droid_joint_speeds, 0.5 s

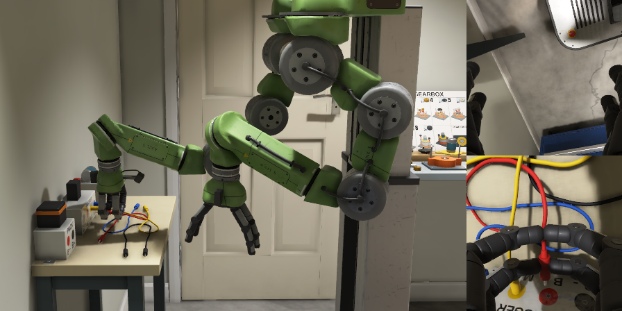R joints -8 18 16 78 103 150 35, 549 -190 34, 0 -24 -97, 7 97 -24, 0, tips 18 -7 130, 18 6 131, -18 11 129, -18 -10 129. L joints -21 -60 60 117 125 147 122, 257 113 76, 4 -9 -100, -93 35 -7, 126, tips 18 74 147, 18 -74 147, -18 -74 147, -18 74 147. Torso joints 669. Base. Camera 282 1348 550, -4 -97 -22, -100 4 1

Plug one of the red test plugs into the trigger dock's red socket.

[0.02, 0.10, -0.07, -0.09, 0.10, -0.11, -0.02, 1.00, 0.000, 0.000, 0.000, 0.000, 0.000, 0.000, 0.000, 0.000, 0.000, 0.000, 0.000, 0.000, 0.00, 0.00, 0.00, 0.00, 0.00, 0.00, 0.00, 0.00, 0.000, 0.000, 0.000, 0.000, 0.000, 0.000, 0.000, 0.000, 0.000, 0.000, 0.000, 0.000, 0.000, 0.000, 0.000, 0.000]
